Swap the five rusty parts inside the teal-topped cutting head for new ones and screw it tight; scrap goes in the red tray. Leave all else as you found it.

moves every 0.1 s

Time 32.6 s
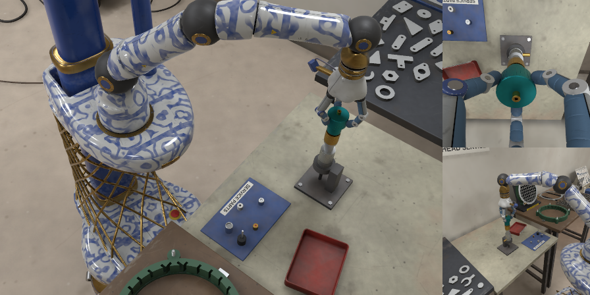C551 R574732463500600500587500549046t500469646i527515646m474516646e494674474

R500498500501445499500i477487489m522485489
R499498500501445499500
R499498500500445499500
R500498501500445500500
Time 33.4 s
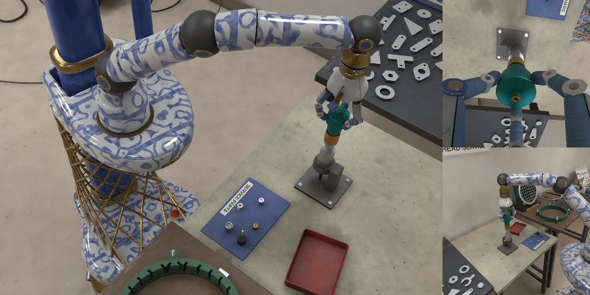C551 R574732463500600500452500588046t500469646i526516646m473515646e493676467

R499493500500489500500
R500495500
R500498500
hold
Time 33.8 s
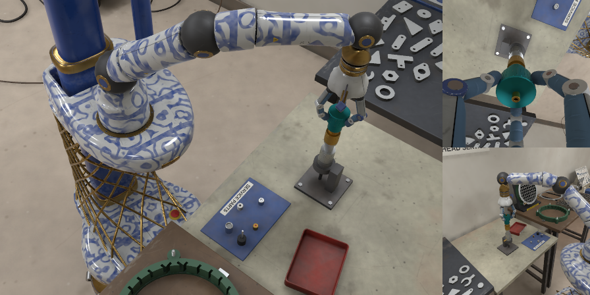C551 R574730463500600500436500577046t500469646i526516646m473515646e494677467

hold
R500491500
R500481500
R500473500i478486489
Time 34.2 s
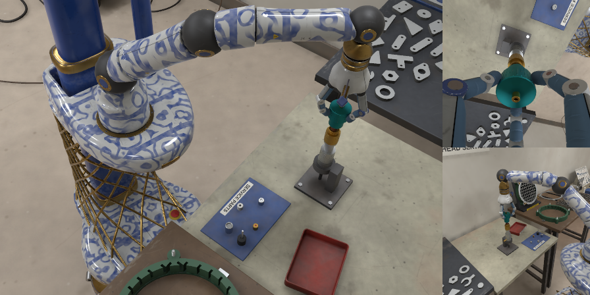C551 R574725463500600500436500577046t500469646i526516646m473515646e494677468

R501471501500502500500
R505477505500505500500
R511486511500508500500
R518498518500508500500
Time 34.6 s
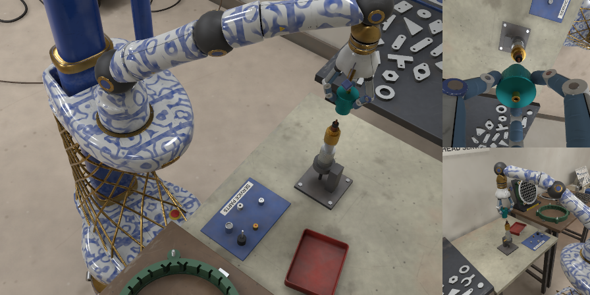C551 R578717466500600500443500582046t500469646i527515646m473515646e500681473

R523508522500508500500
R517510519500506500500
R507506510e515519515
Re507509507
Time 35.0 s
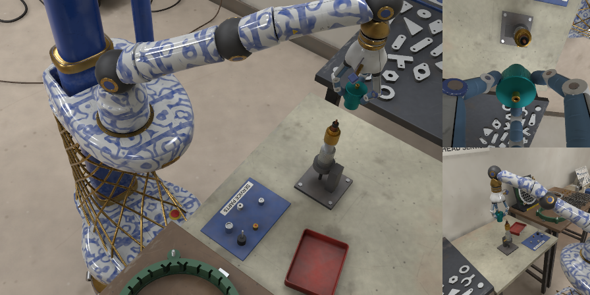C551 R583720473500600500449500586046t500469646i527515646m473515646e511693483

R500499500500500500500
hold
R499499499
hold
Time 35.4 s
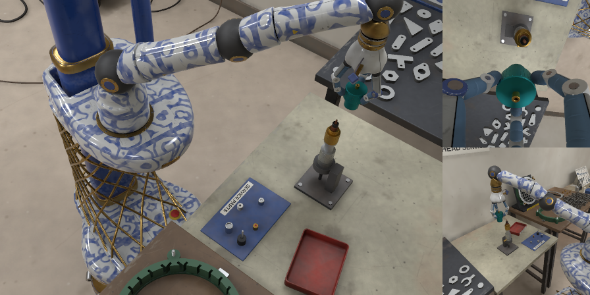C551 R583720473500600500449500586046t500469646i527515646m473515646e512694484

B501507500
B504518500
B506529500
B507535501
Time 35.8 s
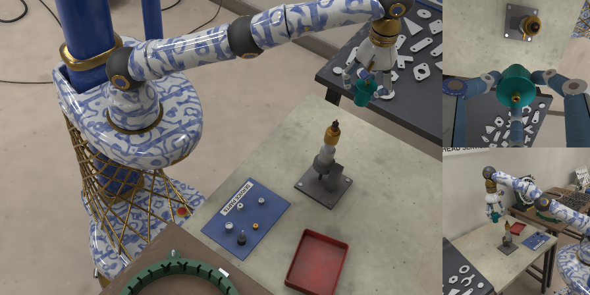C551 R592720476500600500449500586046t500469646i527515646m473515646e518694487

B507535501
B506528500
B503516500
hold
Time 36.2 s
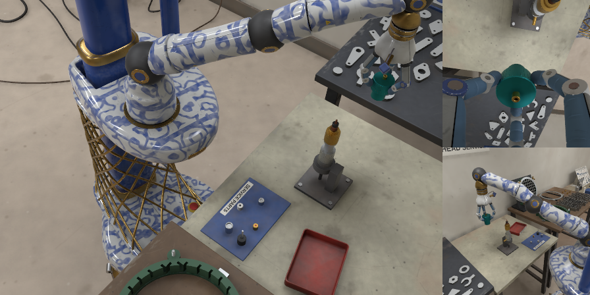C551 R602720481500600500449500586046t500469646i527515646m473515646e529694493

hold
hold
hold
hold
hold
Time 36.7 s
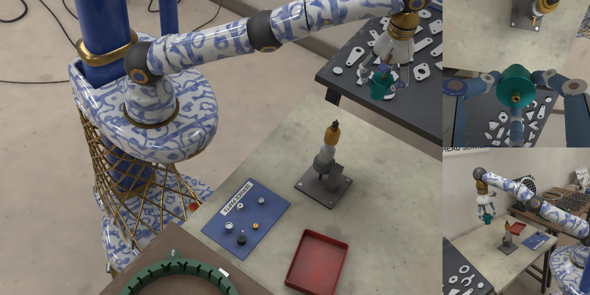C551 R601720481500600500449500586046t500469646i527515646m473515646e529694493

hold
R500507502500504500500e486481486
R500517504500509500500e478471479
R498528505500511500500
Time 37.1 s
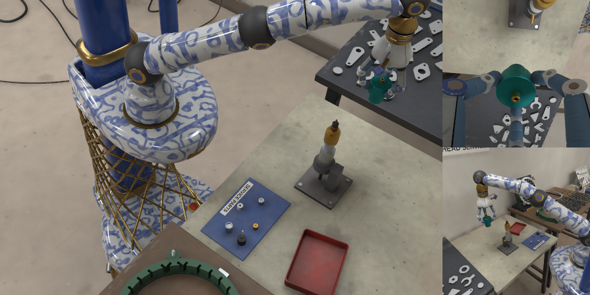C551 R601724482500600500455500589046t500469646i527515646m473515646e524688488

R500538508500511500500
R500545509501510500500
R500549509501510500500
R500551509500511500500
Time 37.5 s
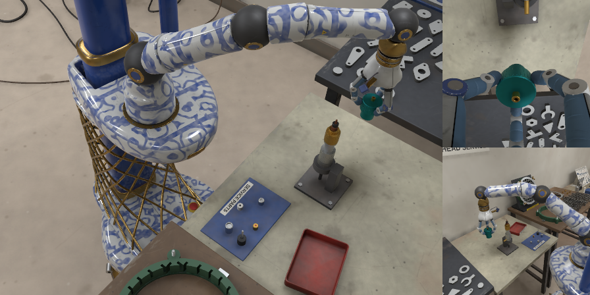C551 R602746486500600500471500596046t500469646i527515646m473515646e520684483

R500552509500511499500
R500552509500510499500
R500551509500510500500
R501549509500511500500
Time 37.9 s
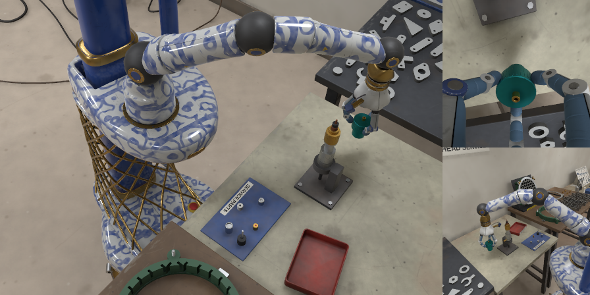C551 R602770490500600500487500599046t500469646i527515646m473515646e523687482

R501544507500511500500
R500537505500510500500
R500531504500509500500
R499522502500506499500
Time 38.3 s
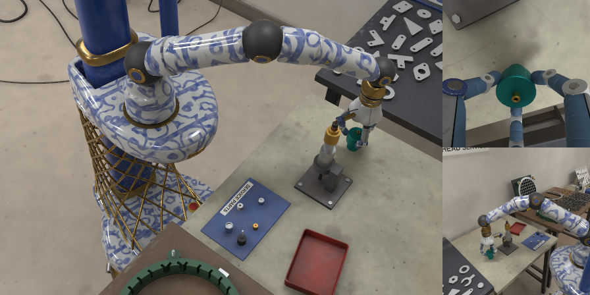C551 R602786492500600500502500600046t500469646i527515646m473515646e527694483

R499514500
R499506500
R500501500500500500500
hold
hold
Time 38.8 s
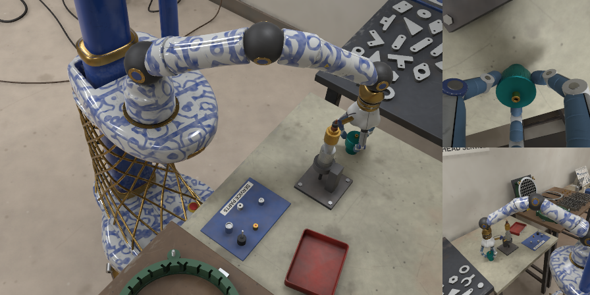C551 R602789492500600500502500600046t500469646i527515646m474516646e527695483

R500500500t500515495i483489493m517488493
Rt500505499i494496498m506496498
R500500500500499500500t500499500i501500500m499500500
Rt500499500i501501500m499501500
Rt500498500i501501500m499501500
R500498499500501500500t500498500i501501500m498501500
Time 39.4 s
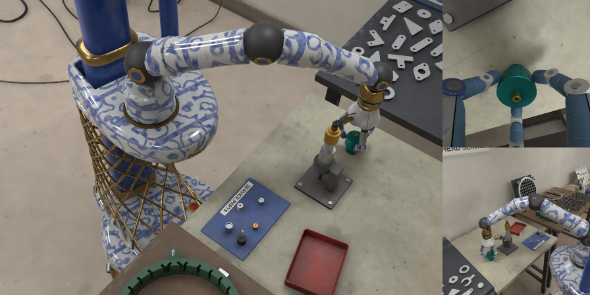C551 R602789492500600500502500600051t500467646i529517646m472517646e527695483

R500490500t500496500i503501500m497501500
R500480500t500497500
R500469500500501500500
R499460499500503501500i501501500m499501500
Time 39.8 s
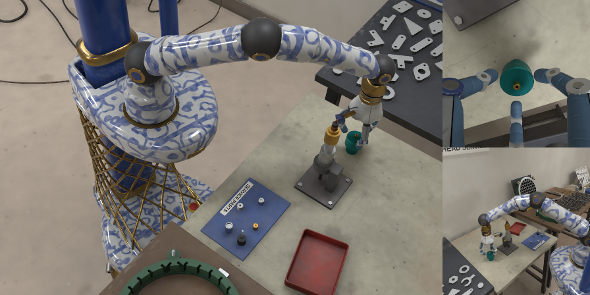C551 R602783492500600500503500600056t500463647i531518646m469518646e525691483

R498454498500506501500m499501500
R497451497500509500500
R495450494500510500500t500499500m499500500
R493451491500510501500
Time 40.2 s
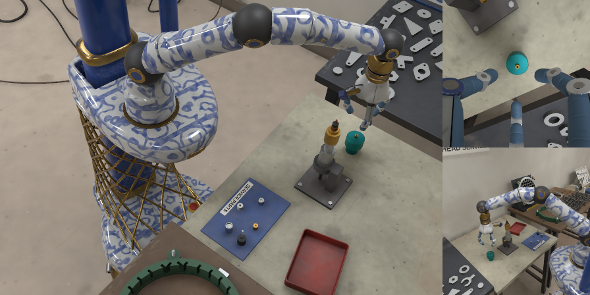C551 R601762491501600500513500599058t500463647i532518646m468519646e520683485

R489453489500509501500
R486454486500509500500
R482457481500510500500
R478462476500510501500
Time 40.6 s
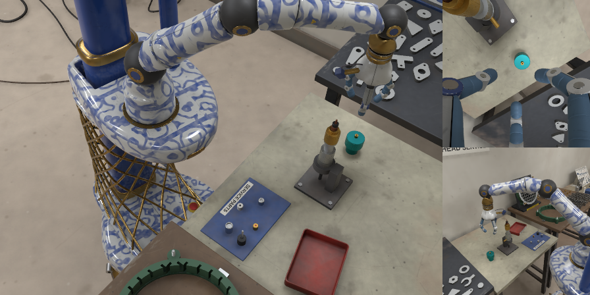C551 R595739484501600500530500595058t500462647i532519646m468519646e513675484

R474468473500510501500
R471473471500510501500
R472478471500510501500
R474484474500509500500
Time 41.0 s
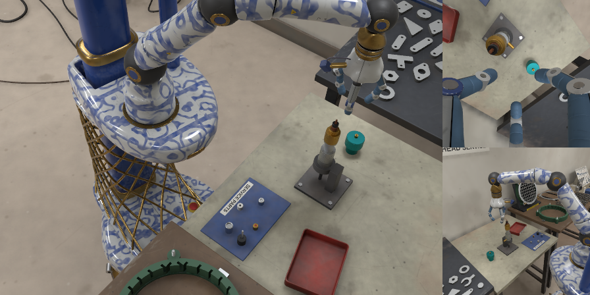C551 R583727471500600500544500590058t500462647i532519646m468519646e502666482

R478492478500509500500
R482498482500510501500
R489506488500510501500
R494511494500509501500
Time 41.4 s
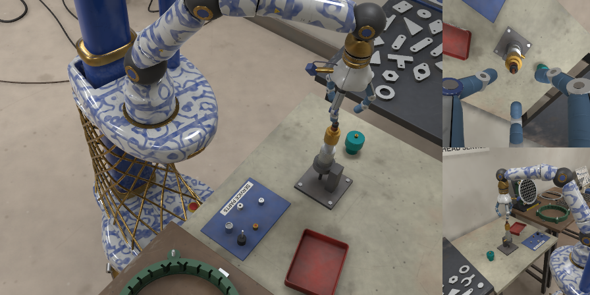C551 R575726463500600500557500582058t500462647i532519646m468518646e495662480

R498507498500506500500
R500502500500502500500
R500500500
hold
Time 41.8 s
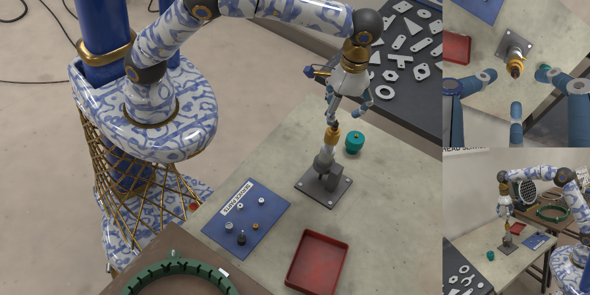C551 R574728463500600500561500579058t500462647i532519646m468518646e495662480

R500501500t500503500i498499500m502499500
R500507500t500508500i493496500m507496500
R499513499t500512500i490494500m510494500
R499514499t500512500i490494500m510494500
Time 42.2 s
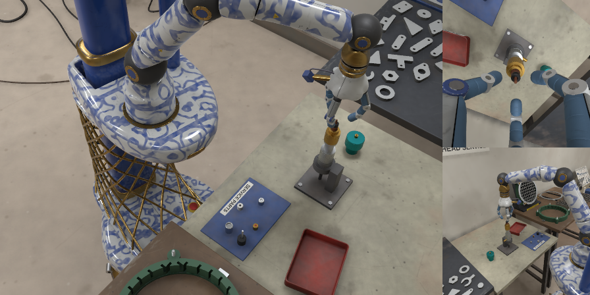C551 R574731463500600500561500579046t500469647i527516647m473516647e495663480

R500512500t500503500i498499500m502499500
R500507501t500506498i492496497m508496497
Rt500502500i498499500m502499500
Rt500504500i497498500m503498500
